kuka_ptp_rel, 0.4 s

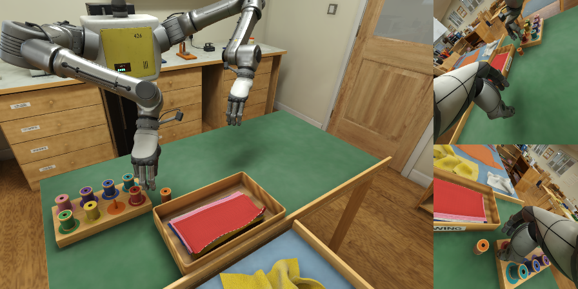R joints 93 41 -97 79 -115 75 -80, 724 -145 866, 0 0 -100, 81 -58 0, 44, tips 14 21 134, 25 80 136, 7 80 135, -11 43 71. L joints 110 71 -123 118 92 -19 15, 628 217 937, 0 0 -100, -64 77 0, 50, tips 13 -18 134, 25 -84 135, 7 -83 135, -11 -84 131. Torso joints 645. Base. Camera 1289 -303 1360, -69 47 -55, 54 84 4

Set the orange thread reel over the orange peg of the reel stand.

R: PTP_REL {A1 -1.90, A2 -5.82, A3 -0.06, A4 -5.56, A5 -0.33, A6 1.11, A7 3.41}
R: GRIP(43.4)
L: PTP_REL {A1 0.03, A2 0.01, A3 -0.02, A4 0.05, A5 -0.10, A6 0.00, A7 0.11}
L: GRIP(49.6)
